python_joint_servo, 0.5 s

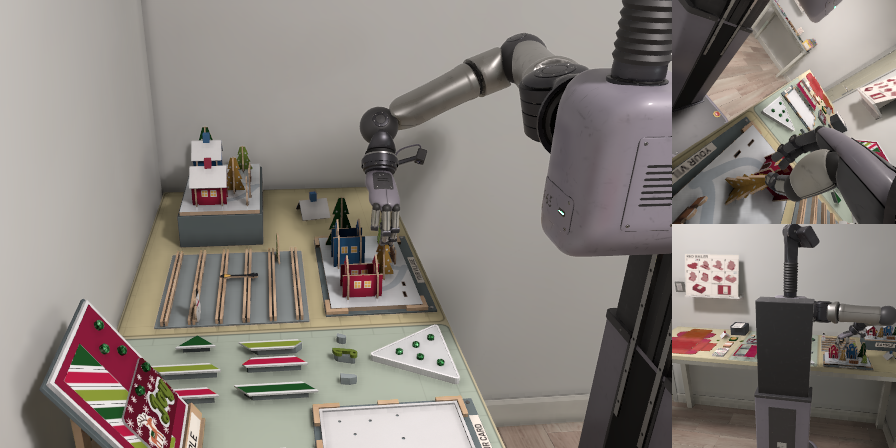R joints 75 106 82 119 -55 -61 -93, 288 -288 91, 5 5 -100, 2 100 5, 13, tips 12 27 104, 20 53 105, 6 53 105, -9 34 55. Torso joints 796. Base. Camera 488 745 614, -10 -90 -43, -99 10 1
arm.servo_j([1.315, 1.842, 1.428, 2.085, -0.952, -1.071, -1.631])
arm.gripper.move(0.013)
arm.move_thumb(0.012, 0.027, 0.104)
arm.move_index(0.020, 0.053, 0.105)
arm.move_middle(0.006, 0.053, 0.105)
arm.move_ring(-0.009, 0.034, 0.055)
torso.move(0.796)
base.move(0.000, 0.000, 0.000)

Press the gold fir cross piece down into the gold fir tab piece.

arm.servo_j([1.328, 1.855, 1.449, 2.095, -0.947, -1.094, -1.607])
arm.gripper.move(0.017)
arm.move_thumb(0.014, 0.023, 0.105)
